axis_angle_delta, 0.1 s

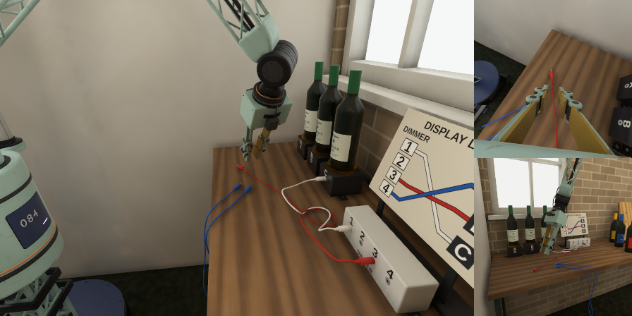R 811 158 104, -16 43 -89, 94 33 -1, 28. Camera 724 -607 466, 4 90 -44, 100 -7 -6

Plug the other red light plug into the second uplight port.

position: -1.0 3.2 -1.5; rotation: 0.08 0.00 1.00 8.8
